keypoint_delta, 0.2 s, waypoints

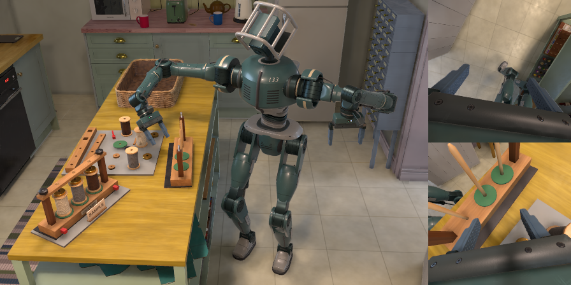R -276 1062 1797, 48 76 -43, -66 0 -75, 75. L 504 960 1570, 1 100 -1, -100 1 -2, 110. Base. Camera 1179, -1 52 86, 100 3 0

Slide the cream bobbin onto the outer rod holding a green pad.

R482490522486505475472505503 L500500500 B500500500
